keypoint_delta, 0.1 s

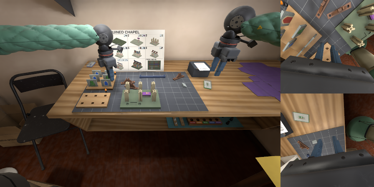R 360 280 494, 1 100 0, 1 0 -100, 34. L -160 343 540, 1 100 0, 55 -1 -84, 22. Camera 463, 0 65 76, 100 0 0

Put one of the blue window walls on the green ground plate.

R500500500500500500500500500 L485504514493501498506500505
